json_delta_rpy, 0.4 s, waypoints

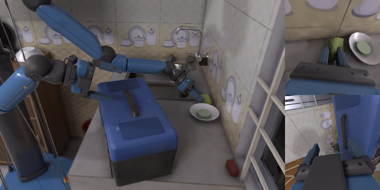R 545 250 271, 40 84 -37, -16 -34 -93, 94. L 560 753 21, 78 31 -55, 40 -92 5, 26. Camera 1089 -86 616, -65 55 -52, 65 76 0

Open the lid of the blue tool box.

{"right": {"position": {"x": 1.6, "y": 0.6, "z": -1.0}, "rotation": {"roll": -0.1, "pitch": 0.1, "yaw": 0.0}}, "left": {"position": {"x": -13.0, "y": -0.3, "z": 30.8}, "rotation": {"roll": -0.5, "pitch": 0.9, "yaw": 0.0}, "grip": 0.20}}
